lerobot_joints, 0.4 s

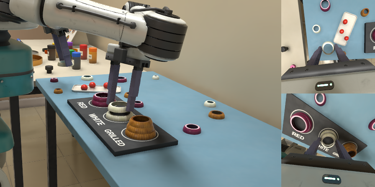R joints 74 47 -78 118 89 -101 55, 348 -192 53, -17 -4 -98, 26 -97 -1, 66. L joints 75 64 -73 140 74 -93 70, 361 226 97, 25 -1 -97, -7 -100 -1, 56. Torso joints 379. Camera -146 -954 361, 57 77 -29, 81 -58 5
{"right_j1.pos": 73.8, "right_j2.pos": 46.9, "right_j3.pos": -78.1, "right_j4.pos": 117.8, "right_j5.pos": 88.8, "right_j6.pos": -100.7, "right_j7.pos": 55.2, "right_grip.pos": 51, "left_j1.pos": 75.2, "left_j2.pos": 63.9, "left_j3.pos": -73.1, "left_j4.pos": 140.1, "left_j5.pos": 74.4, "left_j6.pos": -92.6, "left_j7.pos": 69.8, "left_grip.pos": 44, "t1.pos": 379.3}

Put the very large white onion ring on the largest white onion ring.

{"right_j1.pos": 73.6, "right_j2.pos": 46.7, "right_j3.pos": -78.3, "right_j4.pos": 117.6, "right_j5.pos": 88.2, "right_j6.pos": -100.5, "right_j7.pos": 55.3, "right_grip.pos": 51, "left_j1.pos": 75.2, "left_j2.pos": 63.9, "left_j3.pos": -73.2, "left_j4.pos": 140.0, "left_j5.pos": 74.4, "left_j6.pos": -92.6, "left_j7.pos": 69.8, "left_grip.pos": 43, "t1.pos": 379.3}
